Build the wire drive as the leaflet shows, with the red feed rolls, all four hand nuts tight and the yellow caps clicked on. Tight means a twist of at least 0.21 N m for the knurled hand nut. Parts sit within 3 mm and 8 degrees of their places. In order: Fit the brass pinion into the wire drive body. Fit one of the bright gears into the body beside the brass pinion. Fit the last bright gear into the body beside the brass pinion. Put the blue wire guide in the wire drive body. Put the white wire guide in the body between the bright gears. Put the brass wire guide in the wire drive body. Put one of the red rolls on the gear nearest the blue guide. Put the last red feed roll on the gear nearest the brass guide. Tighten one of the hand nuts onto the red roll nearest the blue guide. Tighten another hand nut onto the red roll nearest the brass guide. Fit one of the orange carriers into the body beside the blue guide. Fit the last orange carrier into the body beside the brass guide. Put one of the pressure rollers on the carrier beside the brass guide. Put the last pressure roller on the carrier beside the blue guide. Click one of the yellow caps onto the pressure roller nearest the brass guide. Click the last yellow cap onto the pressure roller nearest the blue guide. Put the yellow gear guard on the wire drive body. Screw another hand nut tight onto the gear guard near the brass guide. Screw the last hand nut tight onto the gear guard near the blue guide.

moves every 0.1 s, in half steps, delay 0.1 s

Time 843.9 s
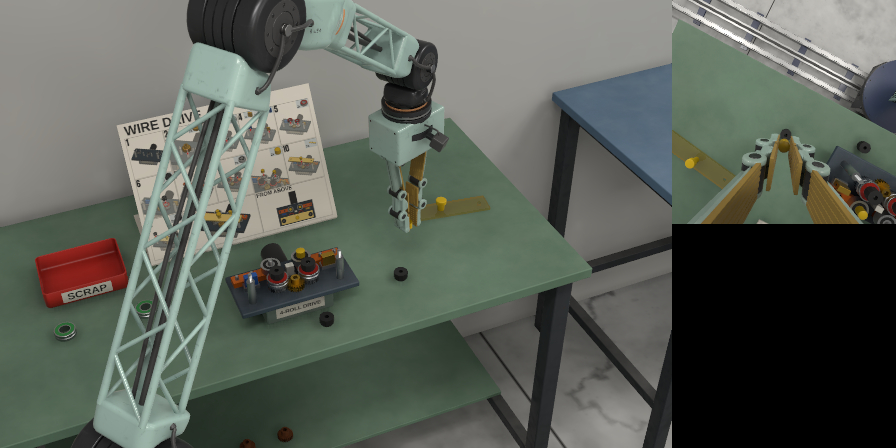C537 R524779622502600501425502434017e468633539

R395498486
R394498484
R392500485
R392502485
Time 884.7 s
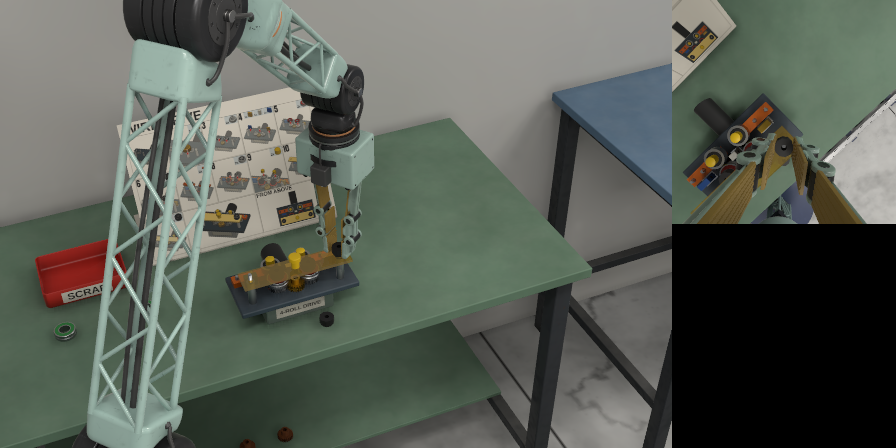C537 R493783609500600500581500442027e451623529

R500500500500582500500
R498500501500582500500
R498500501500582500500
R498500501500582500500
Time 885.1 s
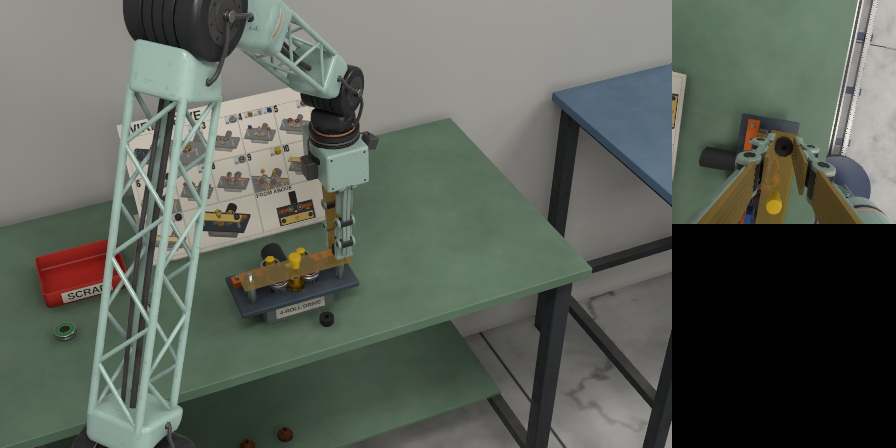C537 R493783609500600500532500405027e451623529

R500500500500584500500
R500500500500582500500
R498500501500582500500
R498500501500584500500
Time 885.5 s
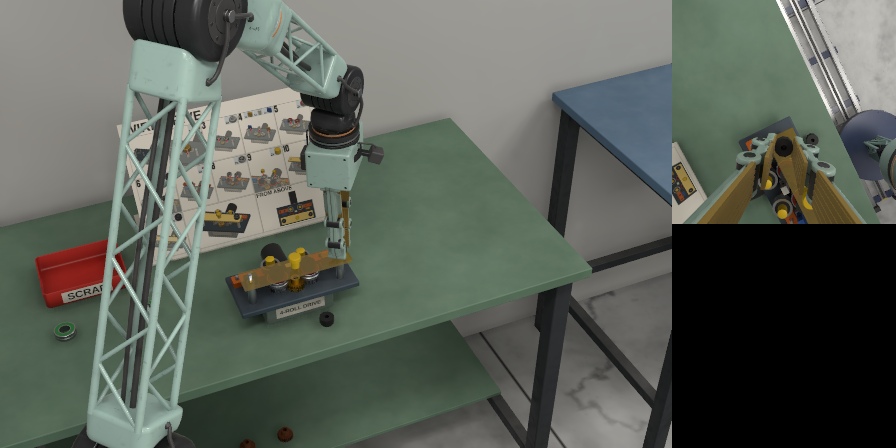C537 R493783609500600500470500405027e451623529

R498500501500582500500
R500500500500582500500
R500500500500582500500
R500500500500582500500
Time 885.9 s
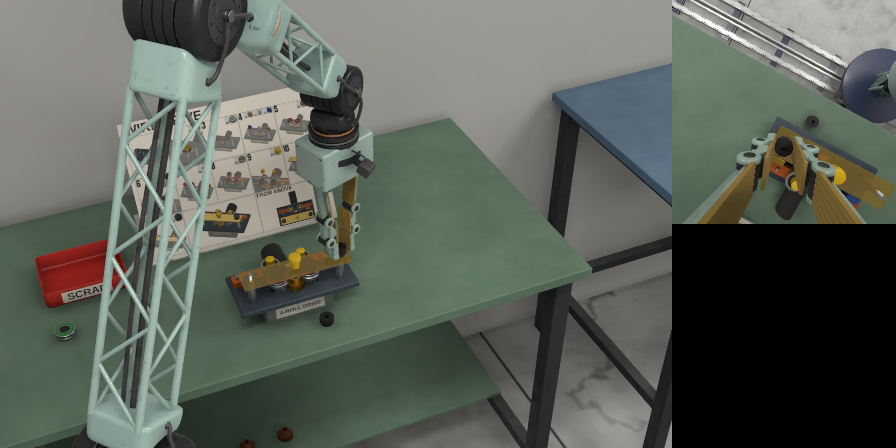C537 R493783609500600500420500441027e451623529

R498500501500584500500
R498500501500584500500
R500500500500580500500
R500500500500554500500
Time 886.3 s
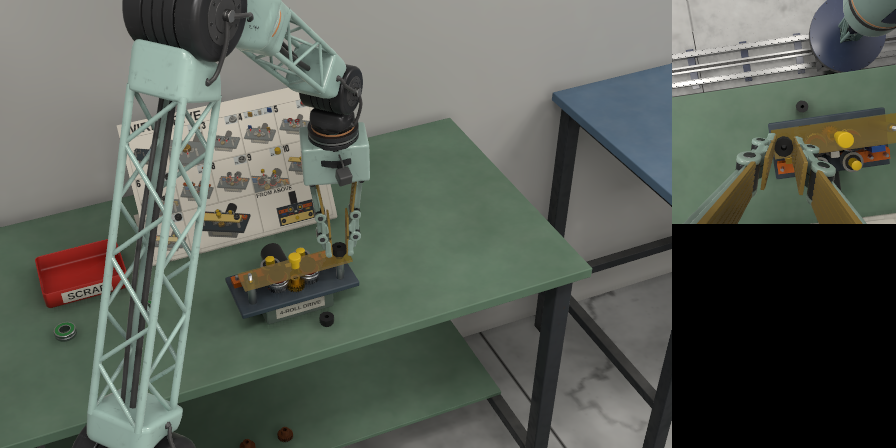C537 R493783609500600500400500499027e451623529

R501500502500522500500
hold
hold
R500500500
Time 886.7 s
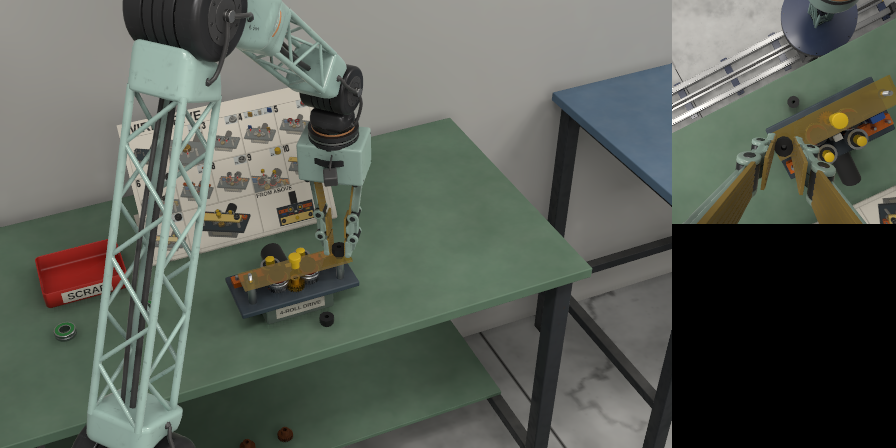C537 R493783609500600500403500524027e451623529

hold
hold
hold
R500500500500500500515
R500500500500500500509
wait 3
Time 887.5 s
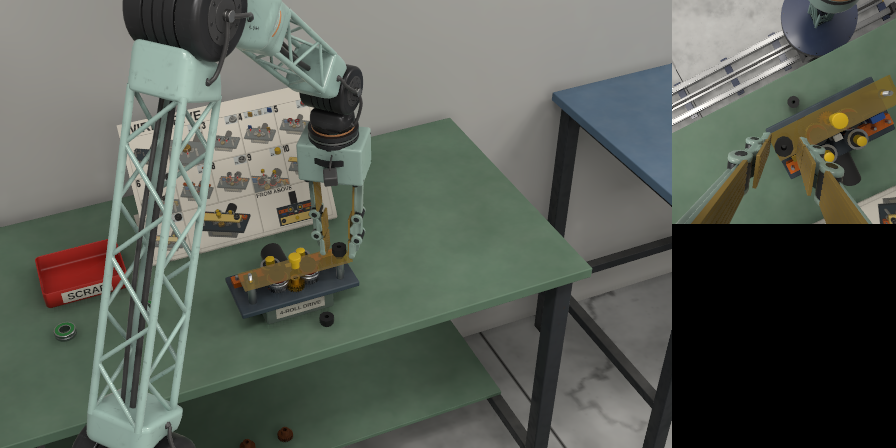C537 R493783609500600500403500524041e451623529

hold
R500500500500492500500
R500500500500466500500
R500500500500440500500
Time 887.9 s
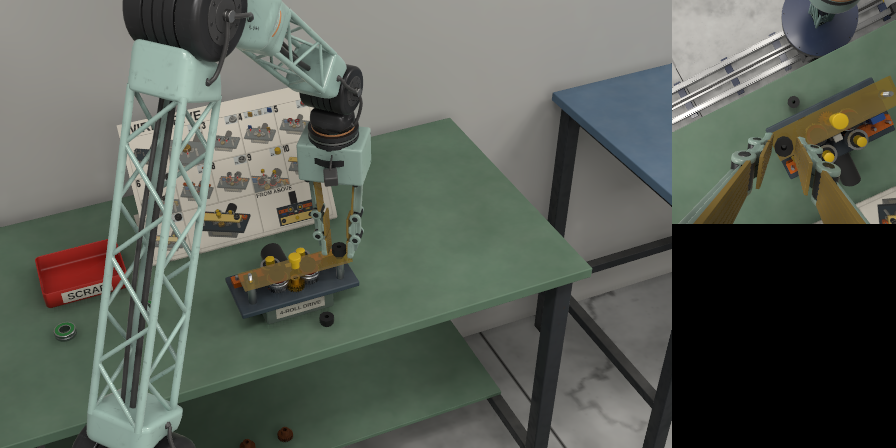C537 R493783609500600500402500521036e451623529

R500500500500426500500
R500500500500420500500
R500500500500418500500
R500500500500418500500
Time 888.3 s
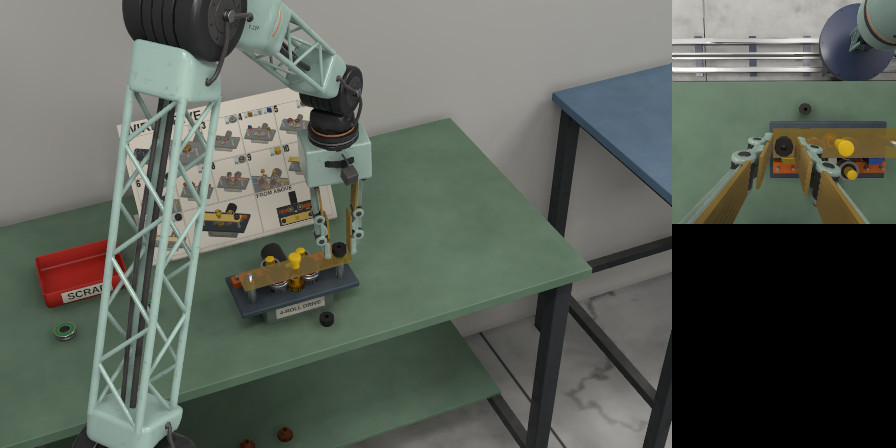C537 R493783609500600500405500470036e451623529

R500500500500416500500
R500500500500416500500
R500500500500418500500
R500500500498418501500
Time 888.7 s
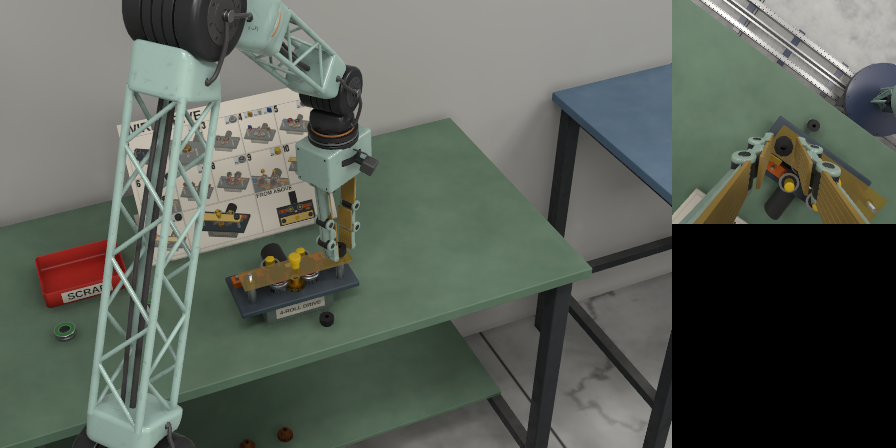C537 R493783609500600500441500419036e451623529

R500500500498418501500
R501500502500418500500
R500500500500418500500
R500500500500418500500
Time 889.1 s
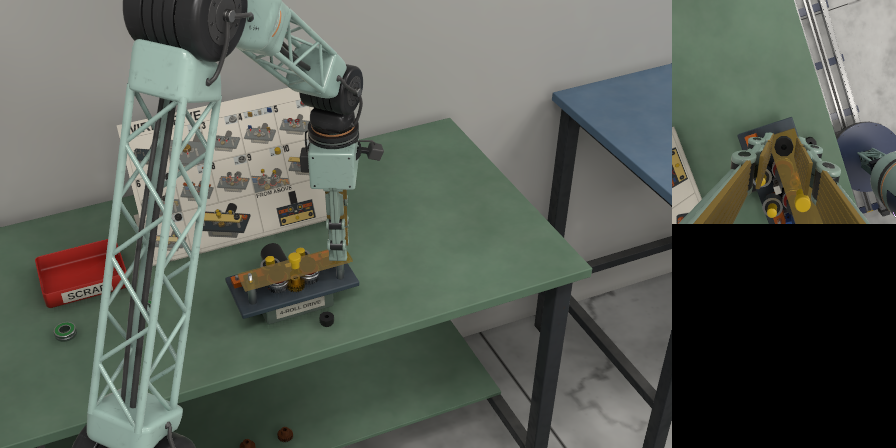C537 R493783609500600500499500400036e451623529

R500500500500416500500
R500500500500416500500
R500500500500418500500
R500500500500418500500
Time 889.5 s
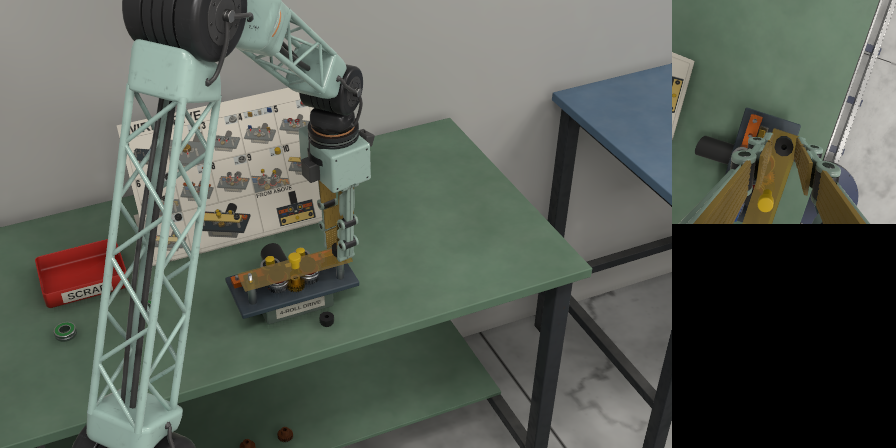C537 R493783609500600500558500419036e451623529

R500500500500418500500
R500500500500418500500
R500500500500416500500
R500500500500418500500
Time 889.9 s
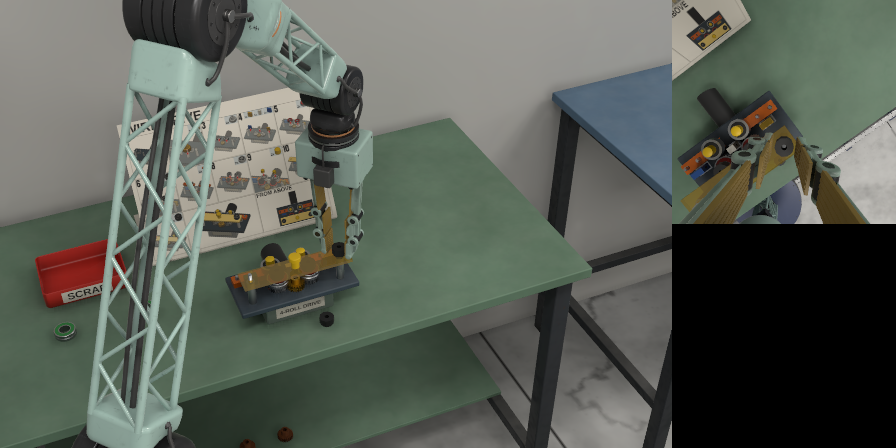C537 R493783609500600500595500468036e451623529

R500500500500418500500
R500500500500418500500
R500500500500418500500
R500500500499418498500
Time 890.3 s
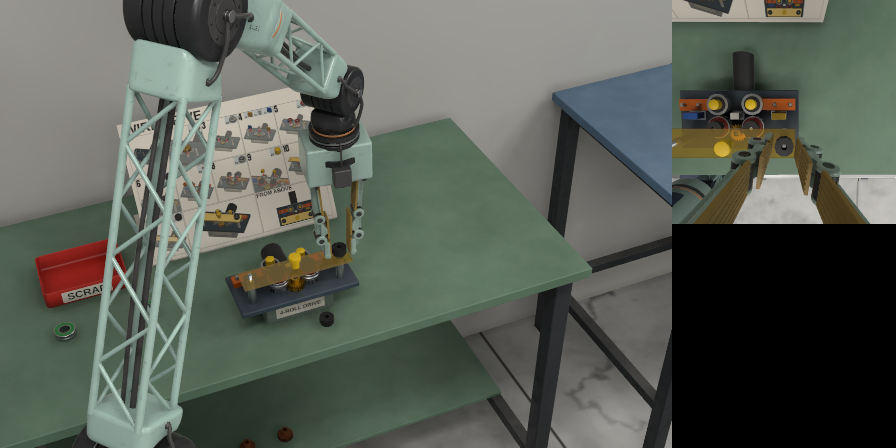C537 R493783609500600500595500530036e451623529

R500500500499416498500
R500500500500416500500
R500500500500418500500
R500500500500418500500
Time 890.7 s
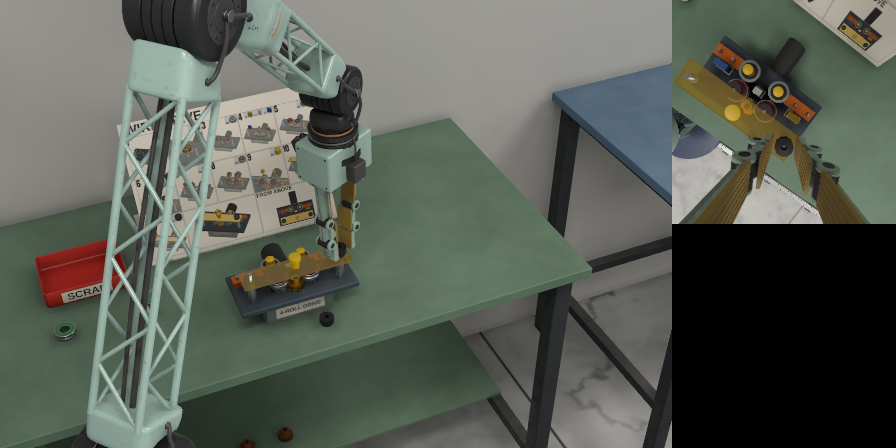C537 R493783609500600500559500581036e451623529

R500500500500418500500
R502500499500418500500
R500500500500418500500
R500500500500418500500
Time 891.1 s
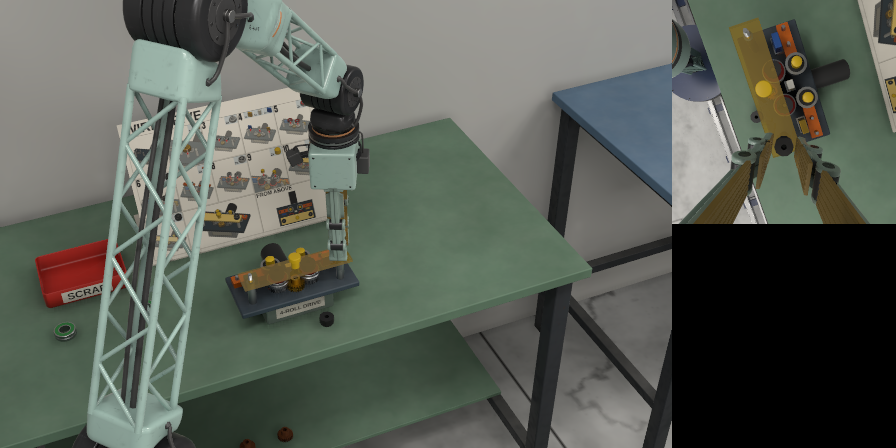C537 R493783609500600500501500600036e451623529

R500500500500418500500
R500500500500418500500
R500500500500444500500
hold
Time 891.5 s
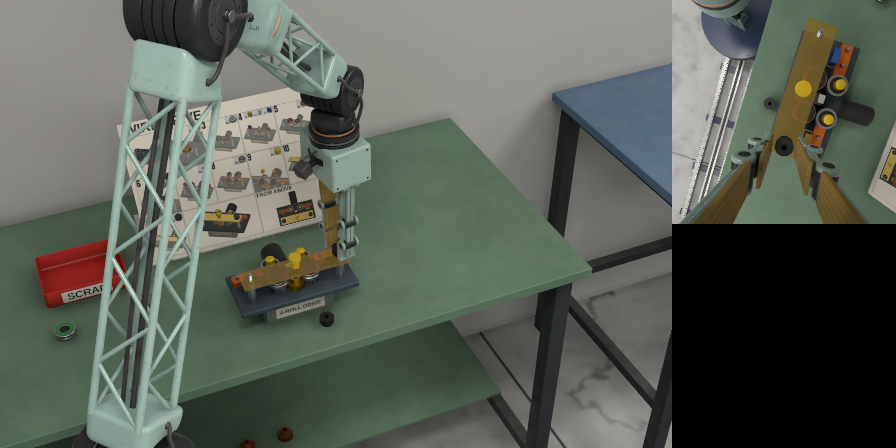C537 R493783609500600500442500582036e451623529

R500500500500498500500
R500500500500500500464
hold
hold
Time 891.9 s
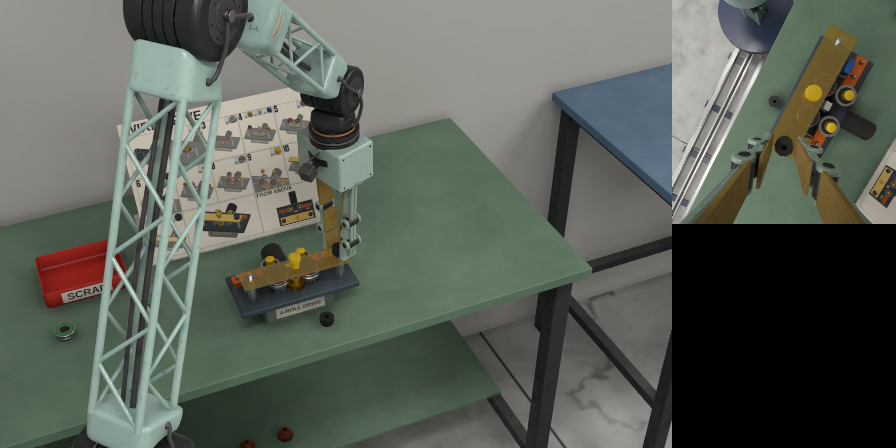C537 R493783609500600500434500576036e451623529

hold
hold
hold
R500500500500504500500
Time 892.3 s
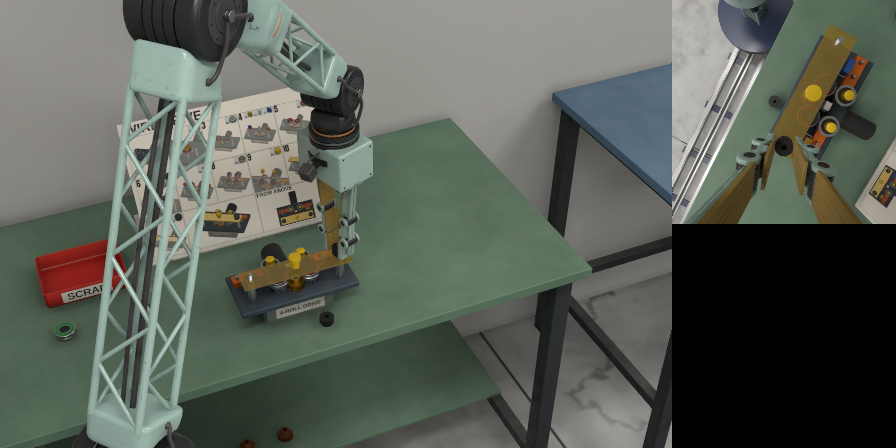C537 R493783609500600500435500576027e451623529

R500500500500530500500
R500500500500560500500
R500500500500578500500
R500500500500584500500
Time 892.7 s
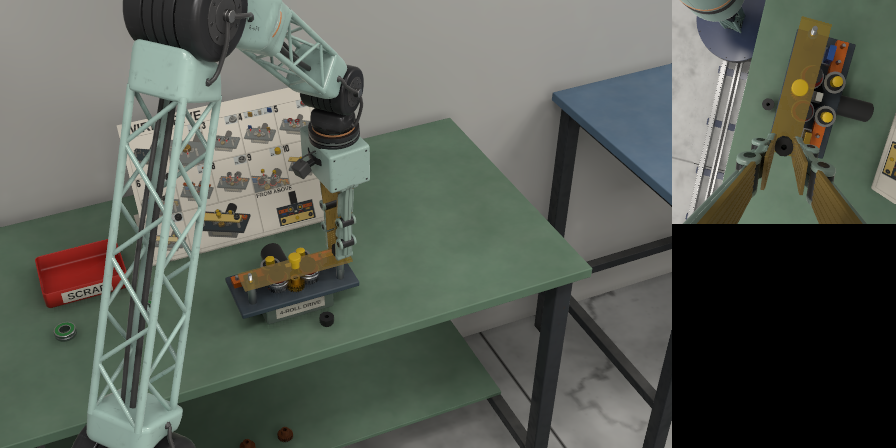C537 R493783609500600500460500592027e451623529

R500500500500584500500
R500500500500582500500
R500500500500582500500
R500500500500582500500
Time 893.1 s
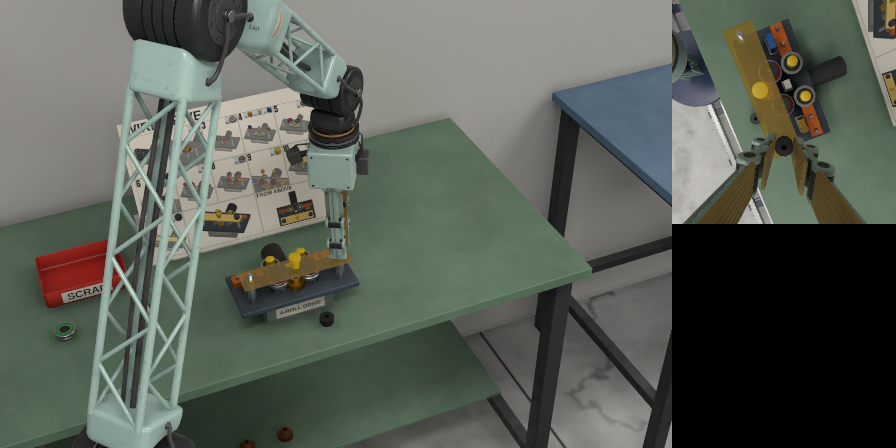C537 R493783609500600500522500597027e451623529

R500500500500582500500
R500500500500582500500
R500500500500584500500
R500500500500584500500
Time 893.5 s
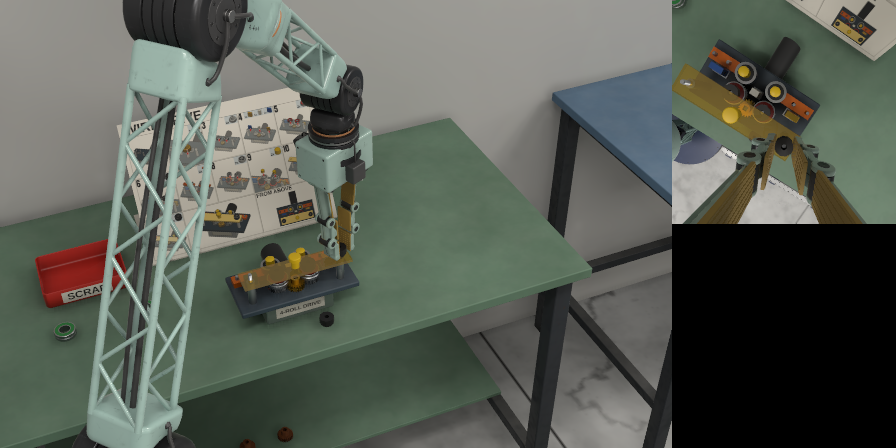C537 R493783609500600500575500566027e451623529

R500500500500582500500
R500500500500582500500
R500500500500582500500
R500500500500582500500
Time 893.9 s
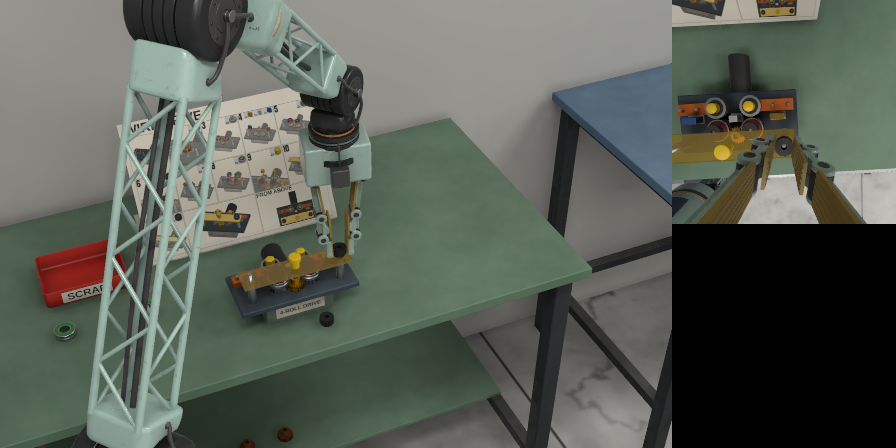C537 R493783609500600500600500509027e451623529

R500500500500584500500
R500500500500584500500
R500500500500582500500
R500500500500582500500
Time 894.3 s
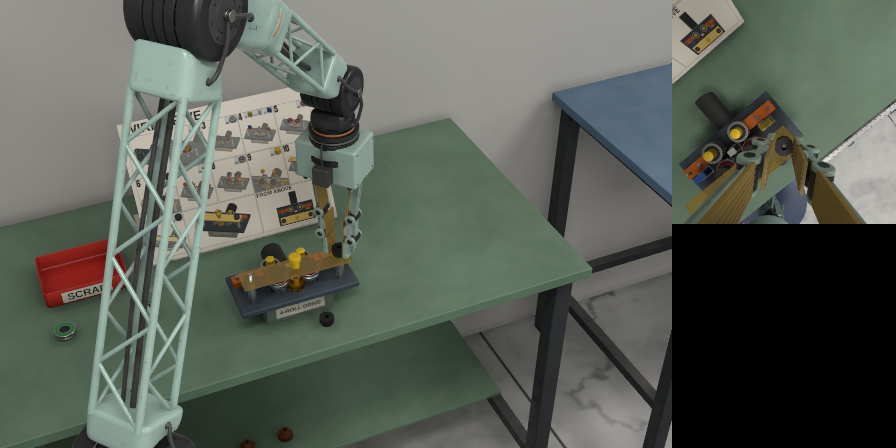C537 R493783609500600500586500449027e451623529

R500500500500582500500
R500500500500582500500
R500500500500582500500
R500500500500584500500
